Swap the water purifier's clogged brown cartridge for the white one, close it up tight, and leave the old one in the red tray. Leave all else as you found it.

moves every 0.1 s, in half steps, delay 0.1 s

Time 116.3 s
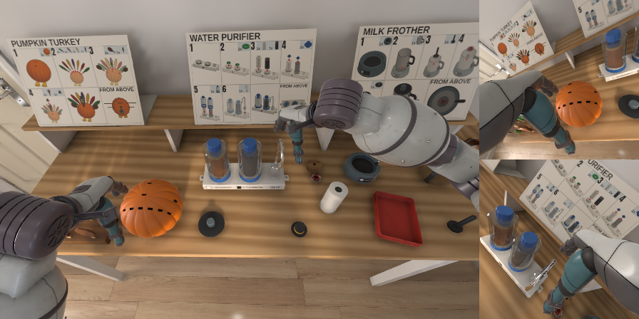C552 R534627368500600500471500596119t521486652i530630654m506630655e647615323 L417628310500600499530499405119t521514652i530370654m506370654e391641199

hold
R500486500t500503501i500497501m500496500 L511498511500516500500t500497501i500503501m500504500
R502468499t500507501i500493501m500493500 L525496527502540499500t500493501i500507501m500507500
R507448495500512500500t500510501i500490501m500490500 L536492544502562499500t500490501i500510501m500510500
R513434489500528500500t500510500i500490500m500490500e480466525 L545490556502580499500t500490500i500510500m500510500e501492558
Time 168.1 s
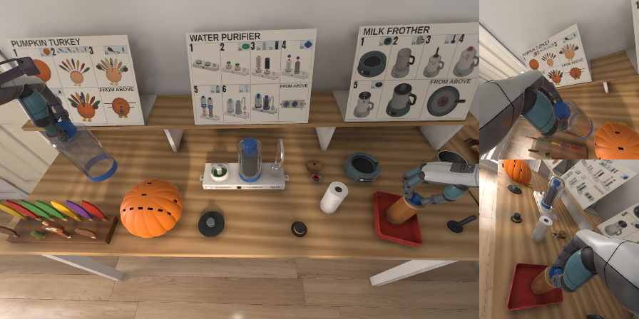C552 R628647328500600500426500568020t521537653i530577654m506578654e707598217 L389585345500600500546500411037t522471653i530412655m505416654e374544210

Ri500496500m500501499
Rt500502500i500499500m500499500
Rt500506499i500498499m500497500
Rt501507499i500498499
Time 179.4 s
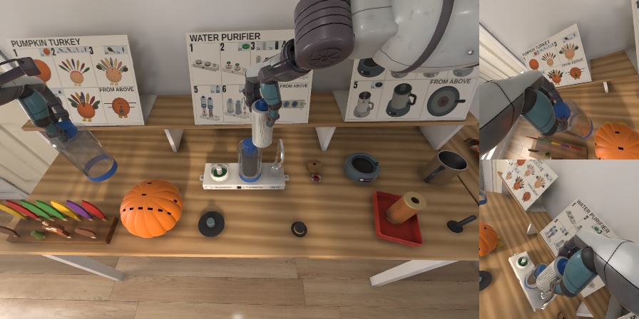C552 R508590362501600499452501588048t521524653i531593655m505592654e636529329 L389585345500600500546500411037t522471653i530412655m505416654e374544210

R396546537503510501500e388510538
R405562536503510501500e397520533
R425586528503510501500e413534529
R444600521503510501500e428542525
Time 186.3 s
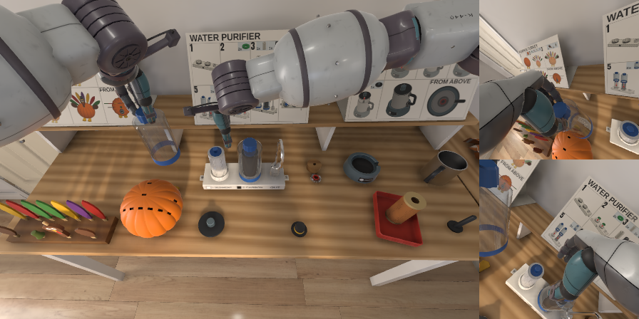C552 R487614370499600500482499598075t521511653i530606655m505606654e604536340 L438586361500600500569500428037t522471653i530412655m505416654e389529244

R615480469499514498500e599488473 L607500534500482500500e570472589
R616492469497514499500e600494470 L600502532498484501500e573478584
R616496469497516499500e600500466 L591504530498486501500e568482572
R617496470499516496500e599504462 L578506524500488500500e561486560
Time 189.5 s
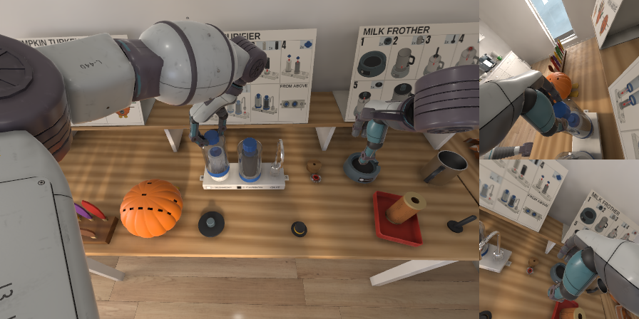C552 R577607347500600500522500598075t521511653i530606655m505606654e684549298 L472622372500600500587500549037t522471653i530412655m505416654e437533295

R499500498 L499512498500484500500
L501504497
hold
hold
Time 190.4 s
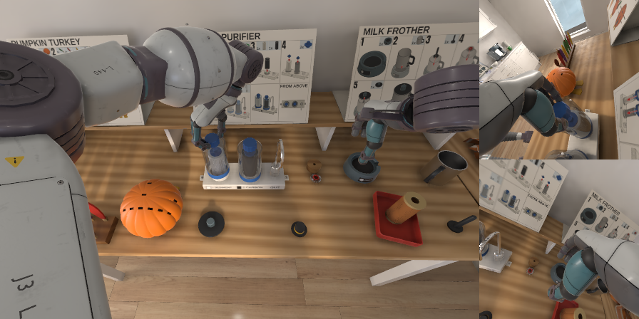C552 R576607347500600500522500598075t521511653i530606655m505606654e684549298 L472625372500600500582500558037t522471653i530412655m505416654e438536297

L500508500
L500510500
L500510500
L501508502
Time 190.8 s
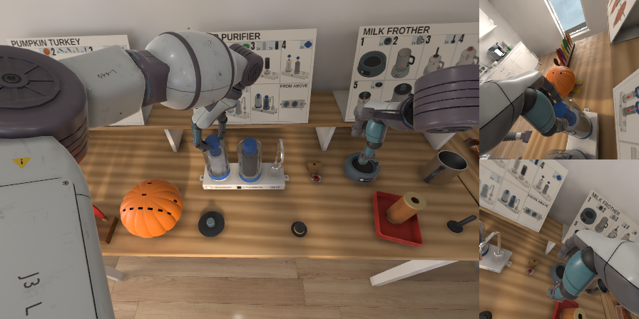C552 R577607347500600500522500598075t521511653i530606655m505606654e684549298 L472627372500600500582500558037t522471653i530412655m505415654e438538298

L501506502
L503506503
L503506503
L501506502
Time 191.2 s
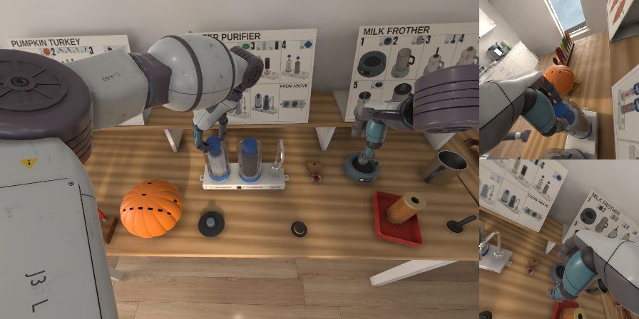C552 R576607347500600500522500598075t521511653i530606655m505606654e684549298 L473629372500600500582500558037t521471653i530412655m505415654e439539298

L499508503
L499512503
L498500501
hold
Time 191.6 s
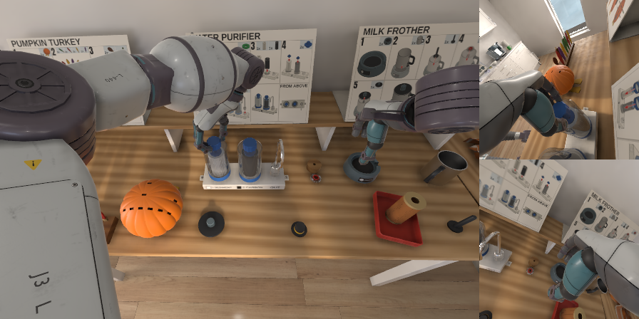C552 R577607346500600500522500598075t521511653i530606655m505606654e684549298 L473629372500600500582500558037t521471653i530412655m505415654e439539299

hold
hold
hold
hold
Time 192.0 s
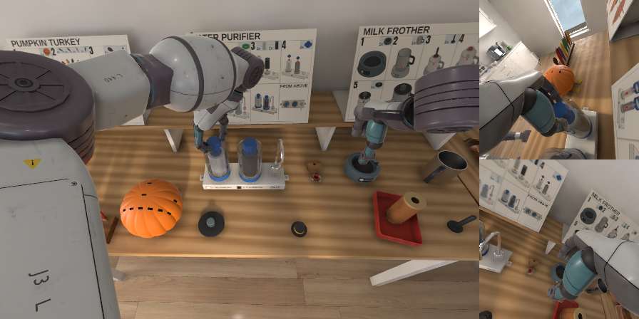C552 R577607347500600500522500598075t521511653i530606655m505606654e684549298 L473629372500600500582500558037t521471653i530412655m505415654e439539299

L499500503500522500500
L498500501500548500500
L498500501502574499500e471468475
L500500500502592499500
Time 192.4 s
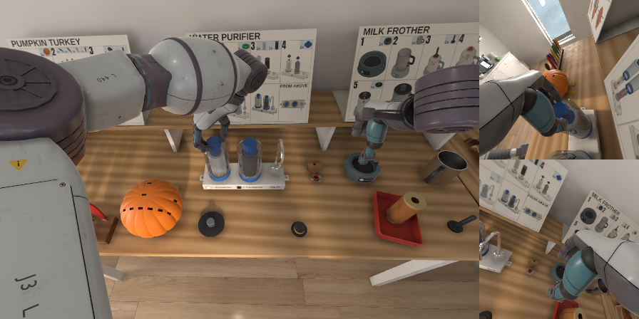C552 R577607347500600500522500598075t521511653i530606655m505606654e684549298 L473629372500600499593500537037t521471653i529412655m505415654e437538297

L500500500502598499500e447466456
L500500500502598499500
L501500502502598499500e432480445
L501500502502598499500
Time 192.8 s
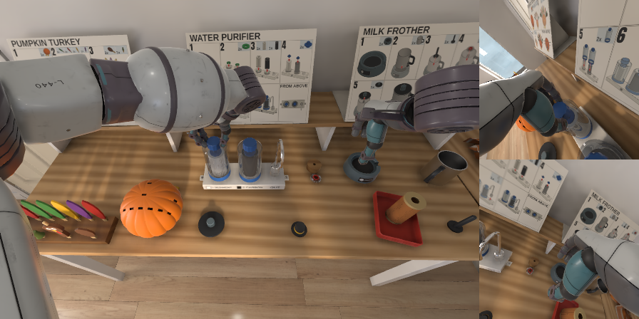C552 R576607347500600500522500598075t521511653i530606655m505606654e684549298 L473629372499600499590500456037t520471653i529412655m505415654e423530285

L501498502502598499500e421496434
L501498502501598497500
L501498502501596497500e422514431
L500498500503592497500t506470491m501507498e433516436
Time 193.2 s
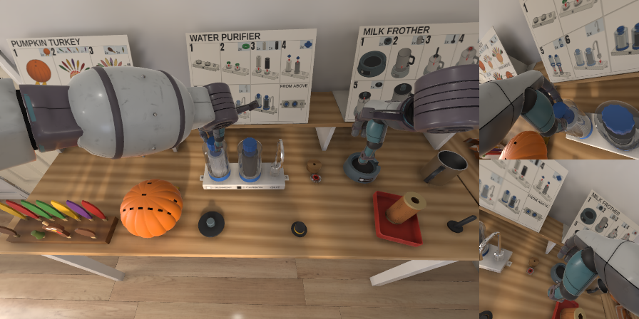C552 R576607347500600500522500598075t521511653i530606655m505606654e684549298 L473629372498600499537499407037t520471653i529412655m505415654e407531272

L501498502503580497500
L503498501501568497500e472500466
L503498501499562498500
L503498501499558498500e484510485
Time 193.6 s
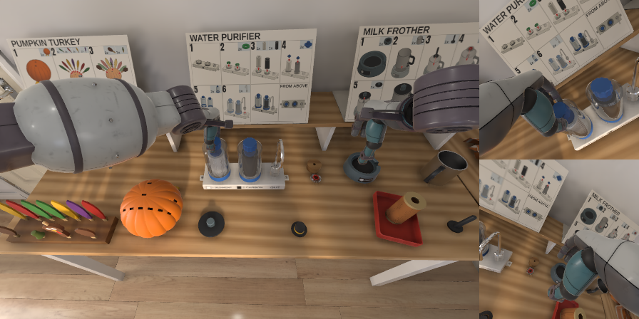C552 R576607347500600500522500598075t521511653i530606655m505606654e684549298 L472630372498600499482499402037t521472653i529412655m505415654e400532264

L503498501501554497500
L503498501501552497500e470556490
L503496501501552497500e463594493
Re500502500 L501496502500554500500e467614498
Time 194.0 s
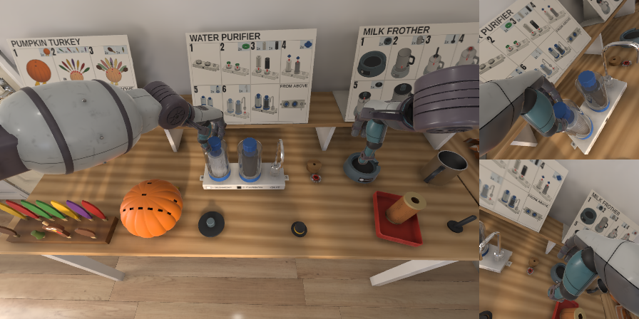C552 R576607347500600500522500598075t521511653i530606655m505606654e684549298 L473630372499600500445500417037t522472653i529413655m505416654e394543262

L501498502500556500500
L500498500499558498500
L502498499499566498500
L503498501498574501500e527556543
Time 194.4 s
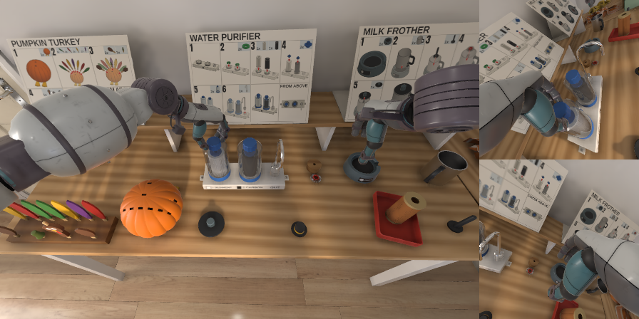C552 R577607347500600500522500598075t521511653i530606655m505606654e684549298 L473630373499600501417500444037t523472653i530412655m505416654e392558264

L500500500498580501500
L502500499498588501500e553534566
L502500499496594501500
L502500499497598503500e581514583
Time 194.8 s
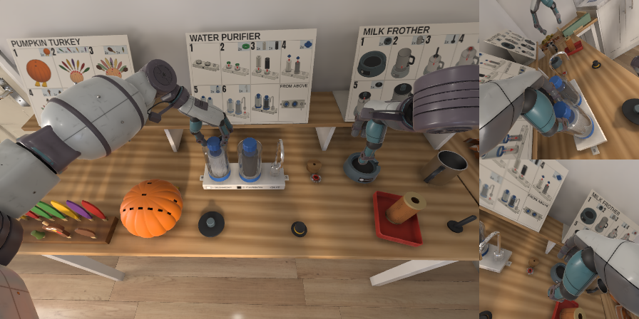C552 R577607347500600500522500598075t521511653i530606655m505606654e684549298 L473630373500600502401500512037t524471653i530412655m505416654e403570278

L502502499497600503500e588500580
L501502497497600503500e591486577
L499502498498600505500e590482568
L500502500498600505500e586484557
